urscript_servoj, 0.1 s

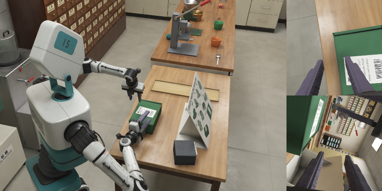R joints 30 45 -69 121 130 42 -6, 523 -54 954, 89 46 3, -10 14 99, 47. L joints 89 21 -86 86 65 -100 99, 570 141 945, 31 26 -91, 61 -79 -2, 48. Torso joints 340. Base. Camera -289 -1101 2033, 49 66 -58, 81 -58 2
servoj([0.5297, 0.7855, -1.2112, 2.1189, 2.2695, 0.7289, -0.1120]) # right
rq_move(162) # right
servoj([1.5527, 0.3739, -1.4955, 1.5085, 1.1405, -1.7419, 1.7332]) # left
rq_move(159) # left
set_torso([0.340])
set_base([0.000, 0.000, 0.0000])

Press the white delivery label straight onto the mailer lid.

servoj([0.5102, 0.7994, -1.1982, 2.1365, 2.2522, 0.7352, -0.1068]) # right
rq_move(82) # right
servoj([1.5922, 0.4803, -1.4799, 1.6174, 1.1832, -1.7741, 1.7254]) # left
rq_move(79) # left
set_torso([0.342])
set_base([0.000, 0.000, -0.0003])
